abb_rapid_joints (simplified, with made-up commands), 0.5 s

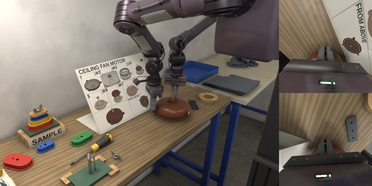R joints 76 29 -117 87 -55 -10 28, 444 -147 53, 0 0 -100, -87 -49 0, 7. L joints 77 9 -120 78 -56 -6 39, 441 32 53, 0 0 -100, 86 -51 0, 7. Torso joints 923. Base. Camera -215 796 577, 64 -65 -41, -71 -70 1
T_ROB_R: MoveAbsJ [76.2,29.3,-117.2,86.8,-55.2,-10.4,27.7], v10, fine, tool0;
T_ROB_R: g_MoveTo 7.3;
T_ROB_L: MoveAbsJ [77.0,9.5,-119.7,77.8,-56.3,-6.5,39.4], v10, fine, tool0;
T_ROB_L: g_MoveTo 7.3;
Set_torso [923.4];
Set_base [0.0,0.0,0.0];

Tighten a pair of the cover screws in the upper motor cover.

T_ROB_R: MoveAbsJ [72.5,31.0,-111.8,86.5,-58.1,-13.3,47.4], v50, fine, tool0;
T_ROB_R: g_MoveTo 22.3;
T_ROB_L: MoveAbsJ [79.6,7.6,-123.8,78.0,-53.4,-3.3,19.9], v40, fine, tool0;
T_ROB_L: g_MoveTo 22.3;
Set_base [0.0,-0.1,0.0];
